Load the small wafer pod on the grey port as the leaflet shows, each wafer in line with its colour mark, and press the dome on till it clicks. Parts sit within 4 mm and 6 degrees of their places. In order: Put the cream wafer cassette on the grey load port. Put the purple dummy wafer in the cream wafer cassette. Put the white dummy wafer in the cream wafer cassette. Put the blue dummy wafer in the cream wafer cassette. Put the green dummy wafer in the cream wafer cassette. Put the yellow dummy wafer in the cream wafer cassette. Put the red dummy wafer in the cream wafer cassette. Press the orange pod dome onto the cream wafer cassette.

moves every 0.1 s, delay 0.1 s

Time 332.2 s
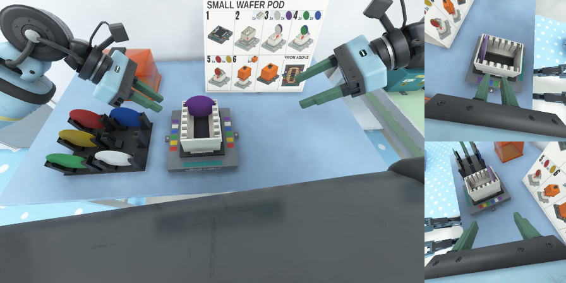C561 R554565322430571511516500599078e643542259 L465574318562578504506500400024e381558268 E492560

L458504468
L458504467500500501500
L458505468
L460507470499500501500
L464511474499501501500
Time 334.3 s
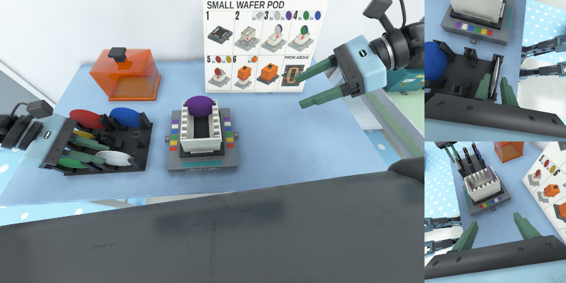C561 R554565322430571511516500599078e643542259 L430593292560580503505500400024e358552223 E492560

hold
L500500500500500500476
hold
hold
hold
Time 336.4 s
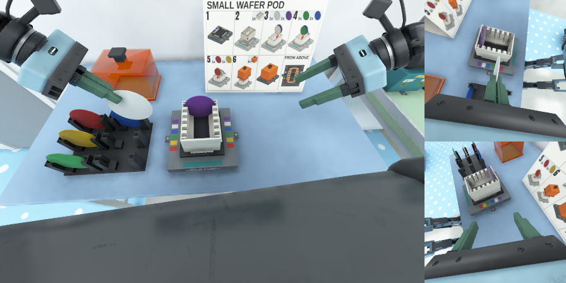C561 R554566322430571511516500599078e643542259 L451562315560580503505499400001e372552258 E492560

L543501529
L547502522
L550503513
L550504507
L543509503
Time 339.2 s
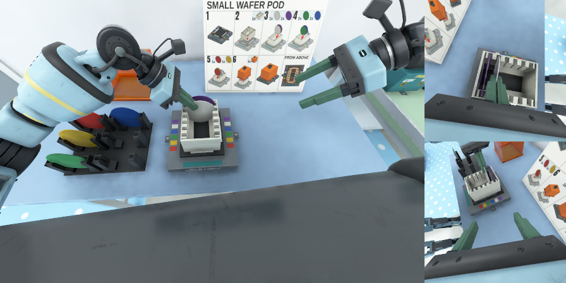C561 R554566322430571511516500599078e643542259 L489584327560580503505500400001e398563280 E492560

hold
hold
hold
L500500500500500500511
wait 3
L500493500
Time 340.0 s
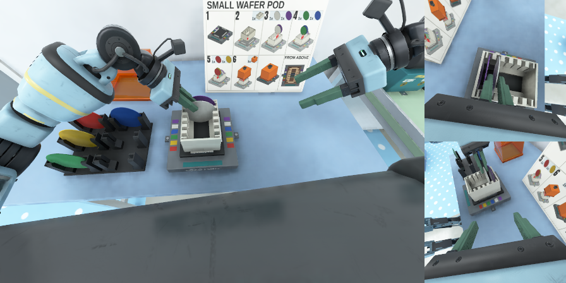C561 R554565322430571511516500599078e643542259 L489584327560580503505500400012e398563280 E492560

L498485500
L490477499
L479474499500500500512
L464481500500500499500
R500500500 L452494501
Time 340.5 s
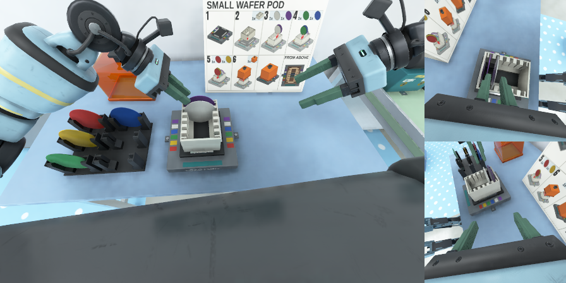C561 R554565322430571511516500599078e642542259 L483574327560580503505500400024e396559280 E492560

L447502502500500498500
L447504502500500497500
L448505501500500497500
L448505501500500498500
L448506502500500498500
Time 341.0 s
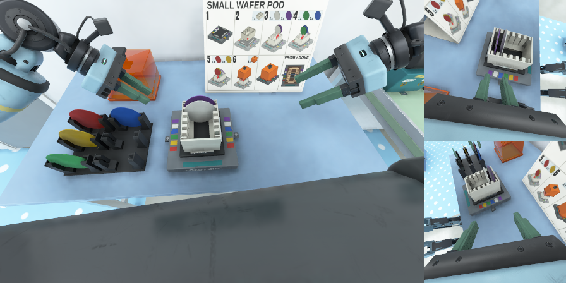C561 R554565322430571511516500599078e643542259 L454575328564577504505500400024e381559267 E492560

L450508502500500498500
L456511501
L463513501
L473512500500500500500
L483510500
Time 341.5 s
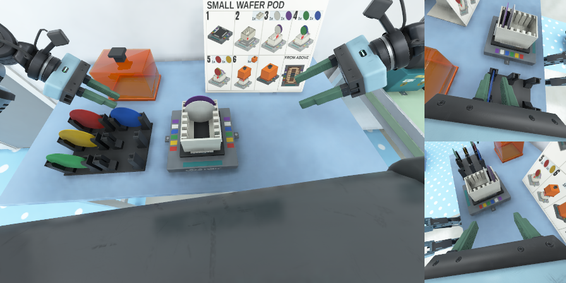C561 R554565322430571511516500599078e643542259 L431581329566575504505500400024e373560257 E492560

L492506500
hold
hold
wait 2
L500506501499500499500
L500512501
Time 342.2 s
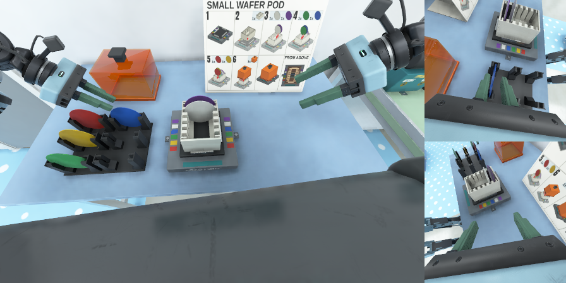C561 R554565322430571511516500599078e643542259 L428583329566575504505500400024e372561255 E492560

L500517501
L500517501
L500516500
L500513500
L500508500
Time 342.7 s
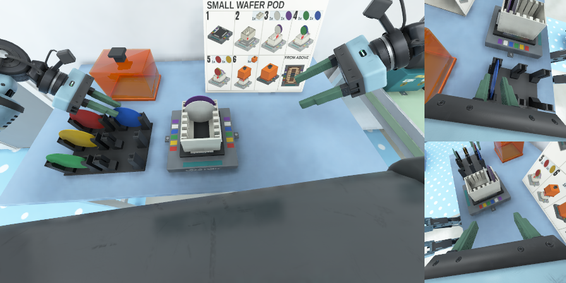C561 R554565322430571511516500599078e643542259 L428591330566575503505499400024e373564254 E492560

hold
hold
L500499500500500500476
hold
hold
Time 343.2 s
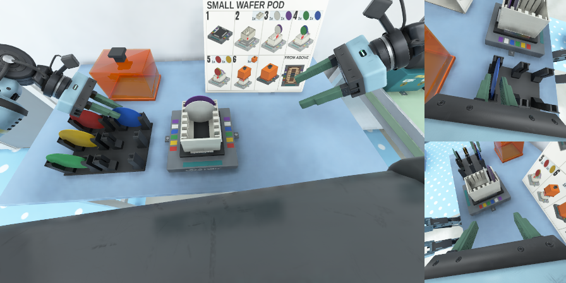C561 R554565322430571511516500599078e643542259 L428592330566575503505500400014e373564254 E492560

hold
hold
hold
L500492500
L500483500
L500472500
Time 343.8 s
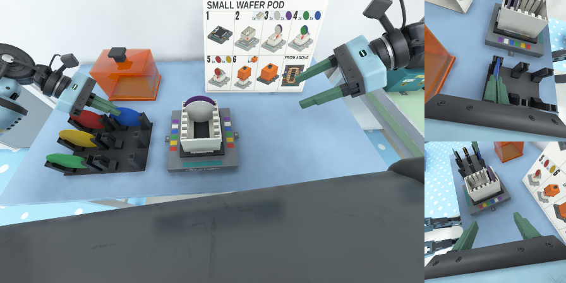C561 R554565322430571511516500599078e643542259 L428591329566575503505499400001e373564254 E492560

L500464500e498483505
L500456500
L503453499
L517459496
L531468493
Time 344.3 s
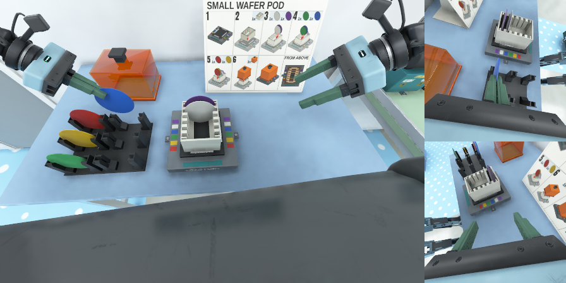C561 R554566322430571511516500599078e643542259 L428571329566575503505500400001e372556258 E492560

L543482489
L549494487
L551500488
L551500490501500499500
L552500493
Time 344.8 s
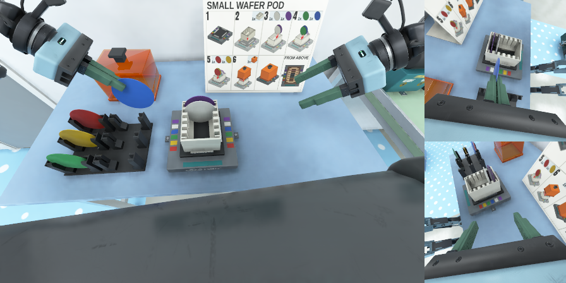C561 R554566322430571511516500599078e643542259 L450563324566575503505499400001e376555264 E492560

L553501495e520500522
L553501499
L551503501
L544509502
L534515502
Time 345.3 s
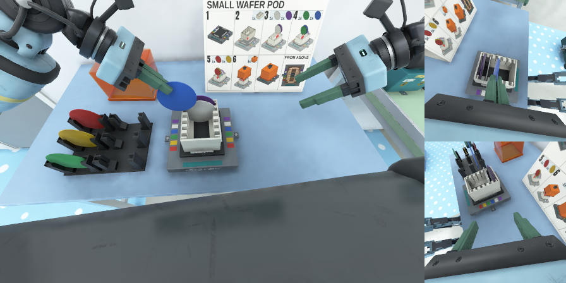C561 R554565322430571511516500599078e643542259 L479563321566575504505500400001e388555275 E492560

L521516501
L511514501
L504509500
hold
hold
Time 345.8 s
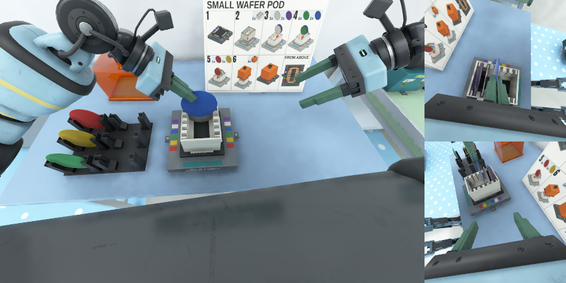C561 R554565322430571511516500599078e643542259 L490570322567574504505500400001e395559279 E492560

hold
hold
L500505500500501500500
L500511500
L500515500
L500515500
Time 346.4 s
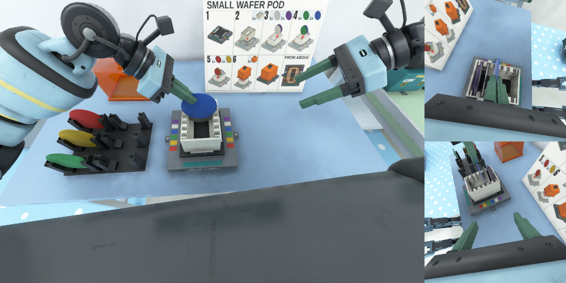C561 R554565322430571511516500599078e643542259 L490573322567575503504500400001e395560279 E492560

L500515499
L500516499
L500514500
L500512500
L500509500
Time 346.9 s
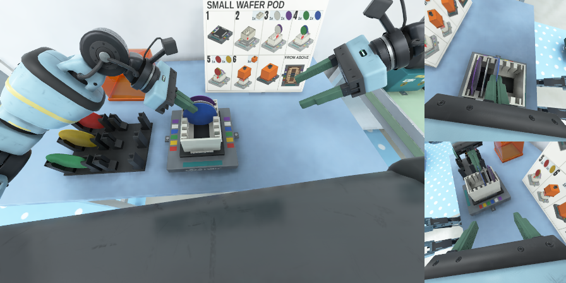C561 R554565322430571511516500599078e643542259 L490581322567574503504500400001e394564277 E492560

L500507500
L500504500
hold
hold
L500501500500500501511
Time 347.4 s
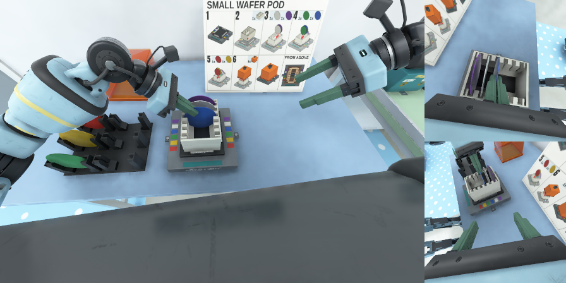C561 R554565322430571511516500599078e643542259 L490584322567574503504500400001e394566276 E492560

hold
hold
hold
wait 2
L500492500
L499483500
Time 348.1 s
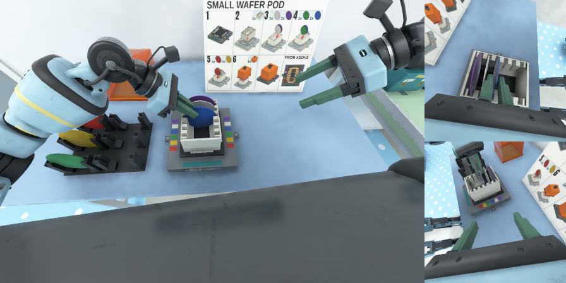C561 R554565322430571511516500599078e643542259 L490584322566575503505500400012e394566276 E492560

L490475499
L479473497500500500512
L465482491
L455492485
L450499482499500501500
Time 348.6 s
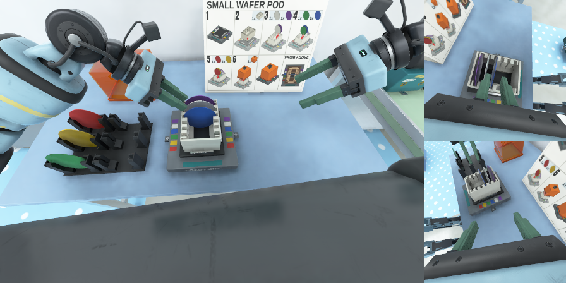C561 R554565322430571511516500599078e642542259 L481573320566575503505500400024e388561274 E492560

L450502482e466494464
L450503482
L450503481500500501500
L450504481
L450503481499500502500
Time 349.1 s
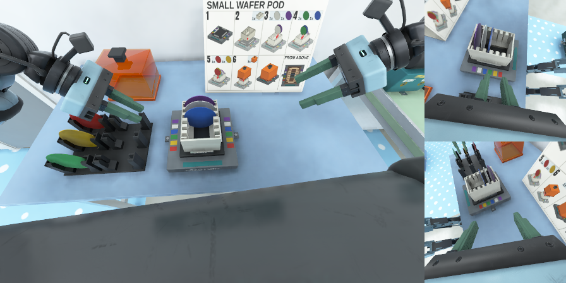C561 R554566322430571511516500599078e643542259 L454574310565576503505500400024e370558254 E492560

L449503482
L450503482
L450503481500500501500
L450503481500500502500
L451504482
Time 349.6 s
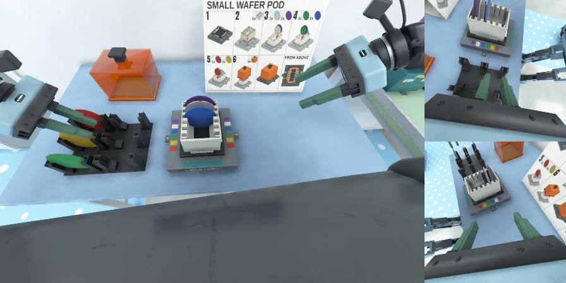C561 R554566322430571511516500599078e643542259 L426575300563577503505500400024e360552231 E492560

L453506483
L458510484499500501500
L464512487
L474512491
L484510494
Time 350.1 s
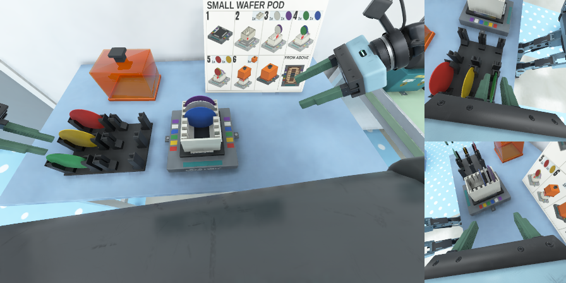C561 R554565322430571511516500599078e643542259 L401580291562578503505500400024e357542213 E492560

L492506497
hold
hold
hold
hold
L500507500
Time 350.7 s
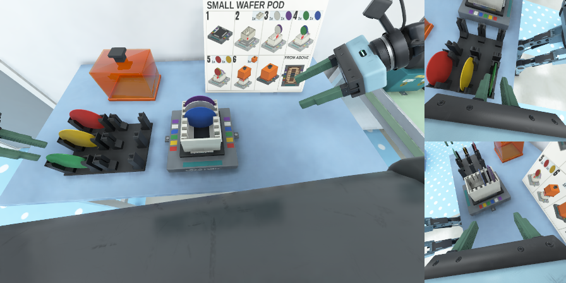C561 R554566322430571511516500599078e643542259 L398582290562578503505500400024e357542212 E492560

L500513501501500501500
L500518500
L500519500
L500517500
L500514500
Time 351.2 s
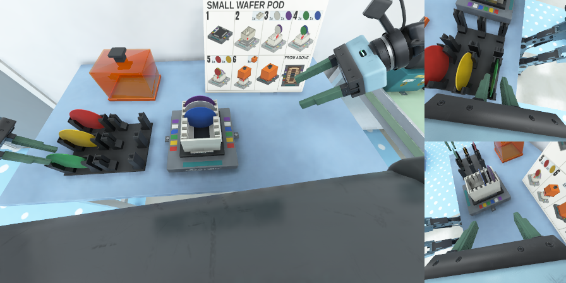C561 R554565322430571511516500599078e643542259 L398590290561579504505500400024e357542212 E492560

L500508500
hold
hold
L500499500500500500476
hold
L500500500
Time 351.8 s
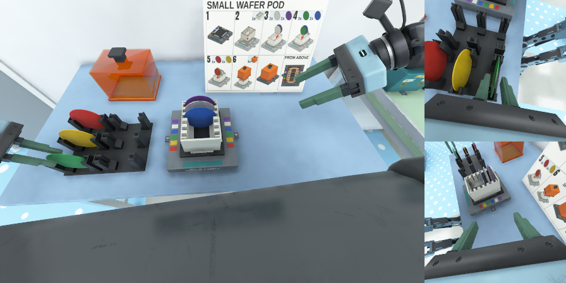C561 R554566322430571511516500599078e643542259 L398593290561579504505501400017e357543212 E492560

hold
hold
hold
L500493500
L500484500
L500472500
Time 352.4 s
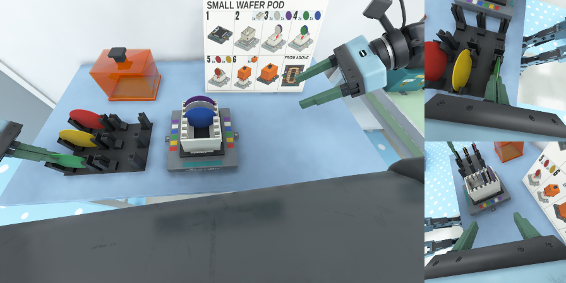C561 R554566322430571511516500599078e643542259 L398592290561579504505500400001e357543212 E492560

L500463500
L501456501
L503454502
L515458506e500503517
L529466511
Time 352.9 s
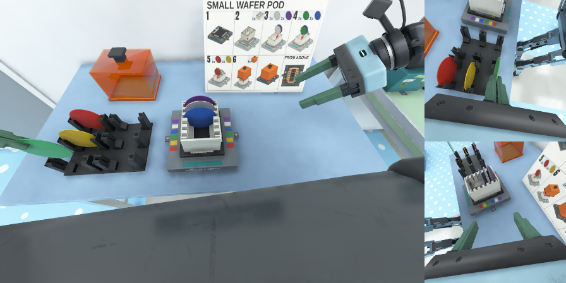C561 R554565322430571511516500599078e643542259 L398572290561579504505501400001e357542213 E492560

L540481516
L546494519
L549499520
L549499520
L549500519e514510541
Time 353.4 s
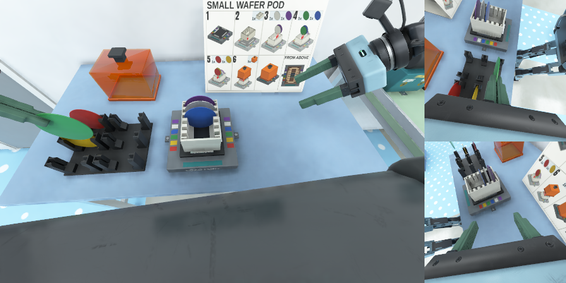C561 R554566322430571511516500599078e643542259 L419562299561579503505500400001e359548231 E492560

L549500519e517507542
L549500519500500500500e520506543
L549500519e522506541
L549500518e524504539
L549500516
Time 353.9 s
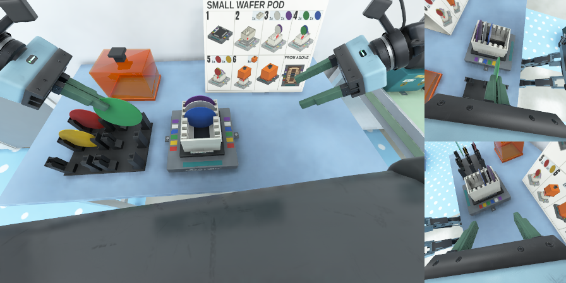C561 R554566322430571511516500599078e643542259 L446562309561579503505500400001e369553254 E492560

L550500513
L551500510
L552502507
L551503504
L544509503
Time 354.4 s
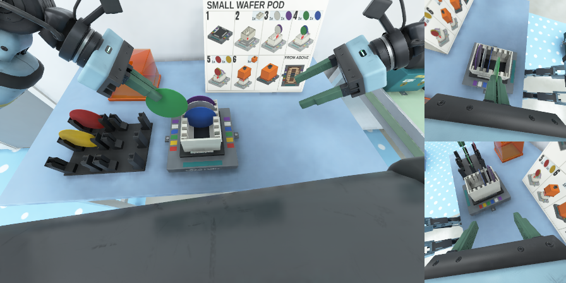C561 R554566322430571511516500599078e643542259 L474563315561579503505500400001e385554273 E492560

L534515502
L521517501
L510514501
L503508500
hold
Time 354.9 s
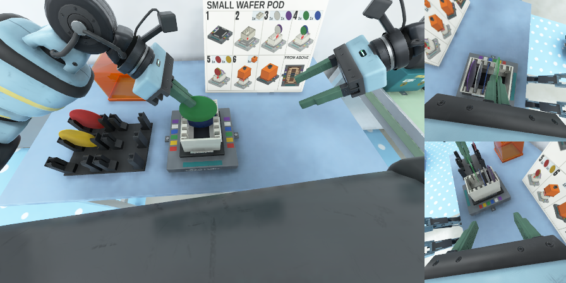C561 R554565322430571511516500599078e643542259 L490570316561579503505500400001e395557280 E492560

L500500500
hold
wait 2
L500505500500501500500
L500511500
L499515500
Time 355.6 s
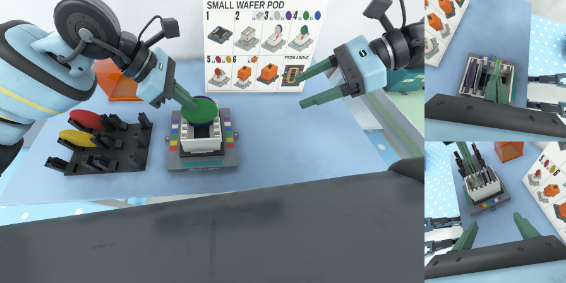C561 R554565322430571511516500599078e643542259 L490572316561579503504500400001e395558280 E492560

L499516500500500499500
L500516500
L500516500
L500514500
L500512500
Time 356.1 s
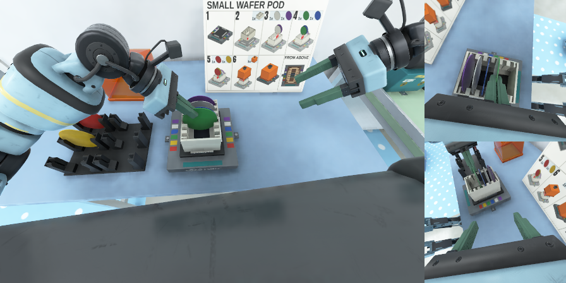C561 R554565322430571511516500599078e643542259 L490580316562579503504500400001e394563277 E492560

L500510500
L500508500
hold
L500501500
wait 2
L500501500500500500511
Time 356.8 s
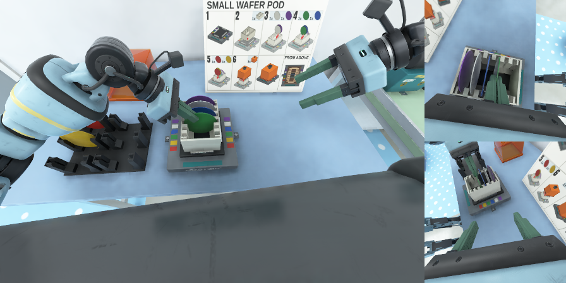C561 R554565322430571511516500599078e643542259 L490584316562579503504500400001e394566276 E492560

hold
hold
hold
hold
hold
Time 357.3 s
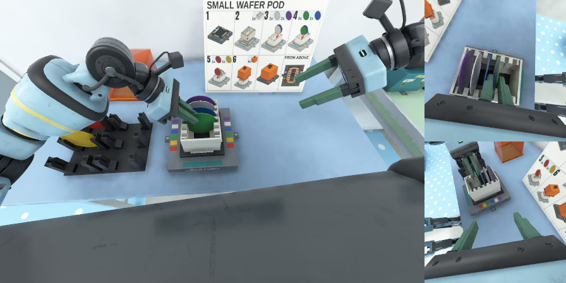C561 R554565322430571511516500599078e643542259 L490585316562579503504500400012e394566276 E492560

L500492500
L499484500e499488504
L492476499
L481473499500500500512
L466480498
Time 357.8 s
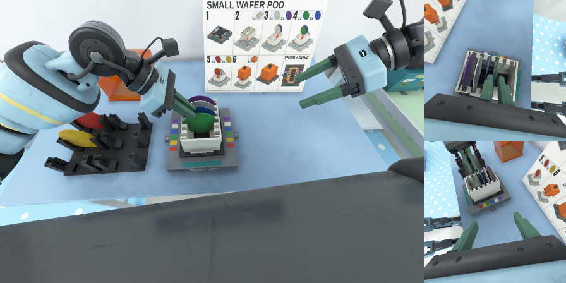C561 R554565322430571511516500599078e642542259 L487577316562579503504500400012e393562277 E492560

L454491496
L449499495
L448502495
L448503496500500499500
L449503496
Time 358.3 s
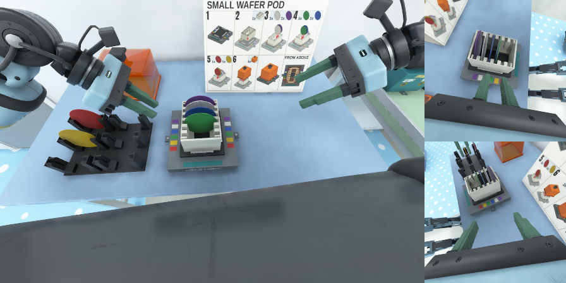C561 R554565322430571511516500599078e643542259 L459574314562578503505500400024e375559261 E492560

L449503495
L448502495499500500500
L448503496
L449503496500500499500
L449503495
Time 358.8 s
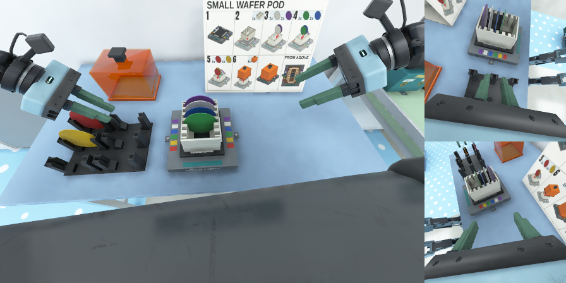C561 R554565322430571511516500599078e643542259 L434575312563578503505500400024e367557247 E492560

L449503495e488489474
L450505495
L452506496500499500500
L457510496
L464512497
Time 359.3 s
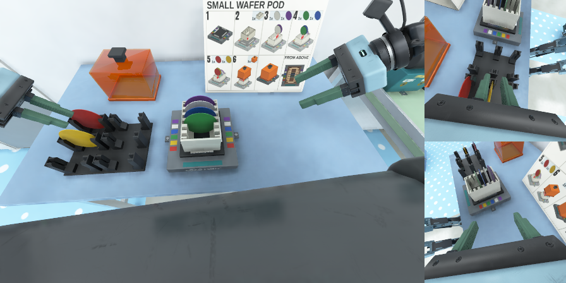C561 R554565322430571511516500599078e643542259 L407577310564577504506500400024e361553234 E492560

L474511498
L484509499
L493505499
L498502499
hold
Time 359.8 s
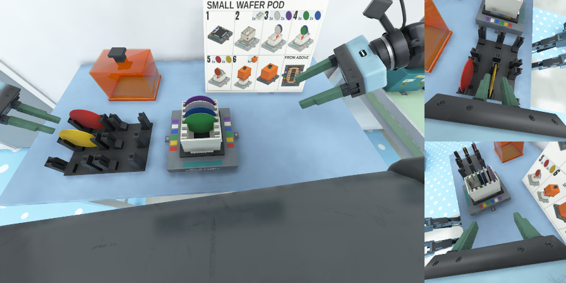C561 R554565322430571511516500599078e643542259 L397582309564577504506500400024e360553231 E492560

hold
hold
L500507500499501500500
L499513500499501499500
L499518500
L499519500
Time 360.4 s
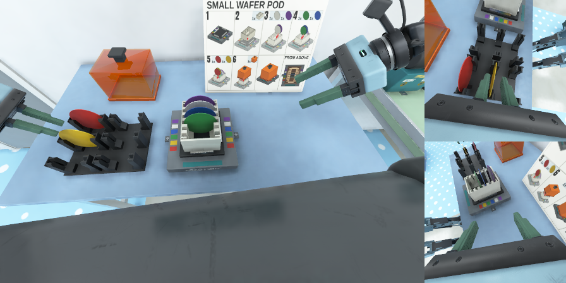C561 R554565322430571511516500599078e643542259 L397586309564576503505499400024e360554231 E492560

L500518500
L500514500
L500508501
hold
hold
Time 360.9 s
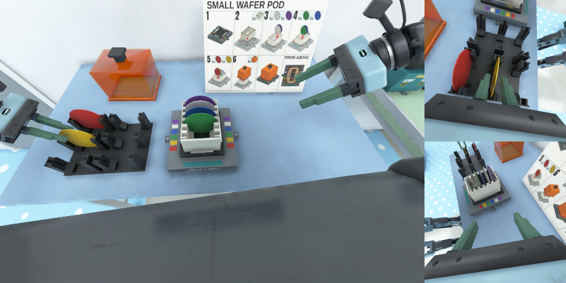C561 R554565322430571511516500599078e643542259 L397593309565576503505499400024e360556231 E492560

L501499499500500500476
hold
L500500500
hold
hold
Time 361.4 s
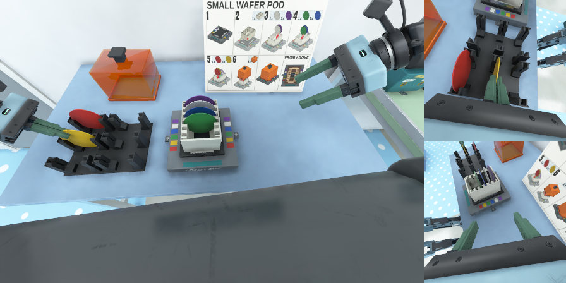C561 R554565322430571511516500599078e643542259 L397593309565576503505499400001e360556231 E492560

hold
L500493500
L500484500
L500473500
L500465500
L500457501
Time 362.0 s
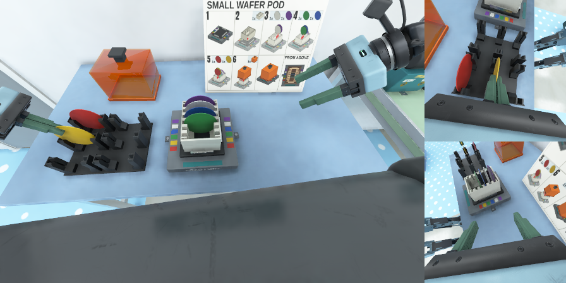C561 R554565322430571511516500599078e643542259 L397586309565576503505499400001e360554231 E492560

L502454501
L514458500
L528466500e502492511
L540479501e503496512
L548492501e504501512
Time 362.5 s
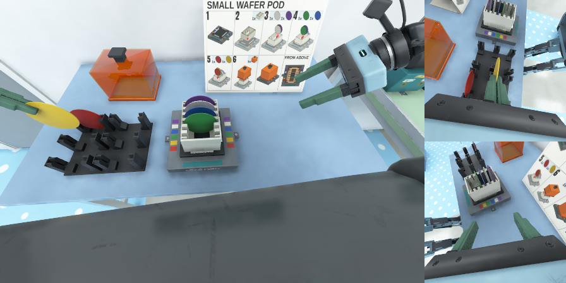C561 R554565322430571511516500599078e643542259 L403564309564577503505499400001e361550236 E492560

L551499501
L551499501
L552500501501500500500
L551500501
L551500501
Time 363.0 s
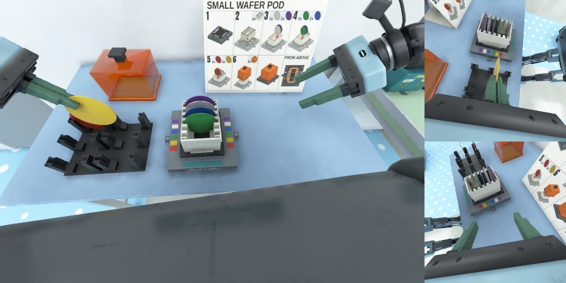C561 R554566322430571511516500599078e643542259 L430562309564577503505500400001e364552245 E492560

L551500501500500499500e514503526
L551500501
L551500501
L552500502
L552501502
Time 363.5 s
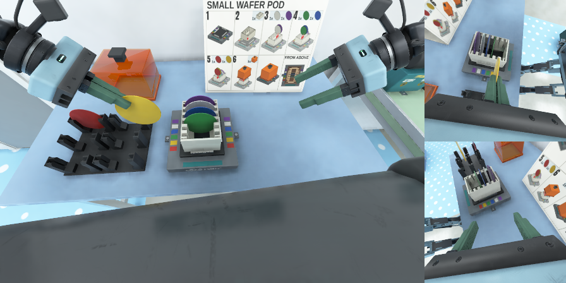C561 R554565322430571511516500599078e643542259 L458562309564577503505500400001e373554260 E492560

L551501503
L549503503
L542509502
L532515501
L520516501
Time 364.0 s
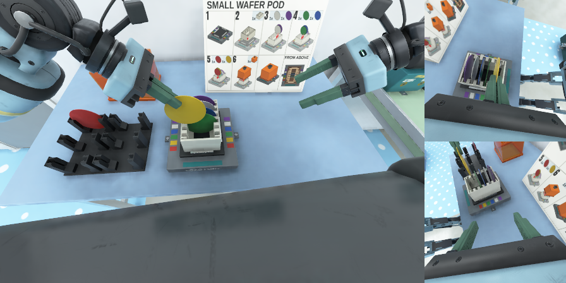C561 R554565322430571511516500599078e642542259 L484564311564577503505500400001e388556275 E492560

L510514501
L504508500501500500500
hold
hold
hold
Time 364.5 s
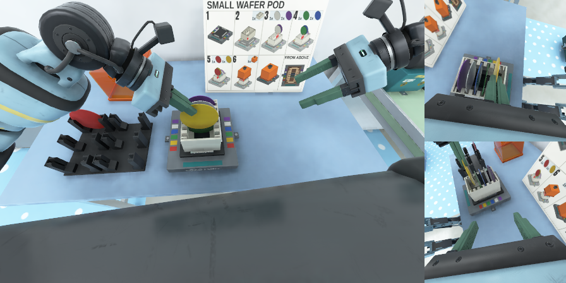C561 R554565322430571511516500599078e643542259 L490570311564577503505500400001e392559277 E492560

hold
L500505500e497500498
L500511500500500499500
L500515500
L500516500
L499516500
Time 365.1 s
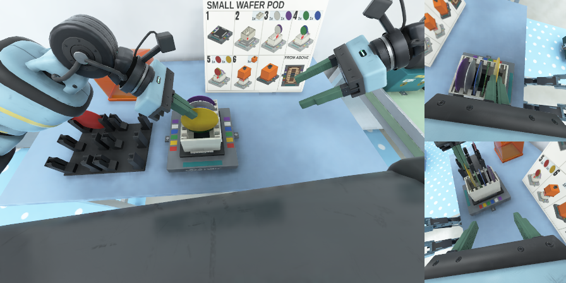C561 R554565322430571511516500599078e643542259 L490574311565576503505500400001e391560276 E492560

L499516500
L500514500
L500512500
L500510500
L500508500
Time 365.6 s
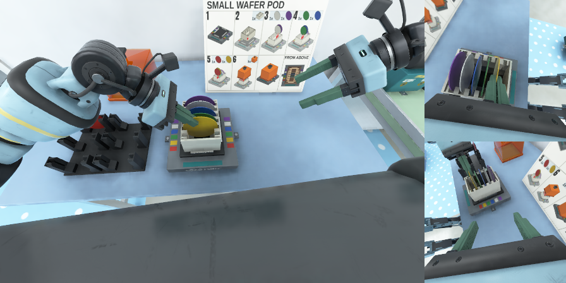C561 R554565322430571511516500599078e643542259 L490582311565576503505500400001e391565274 E492560

L500505500
hold
hold
L500501500500500500511
hold
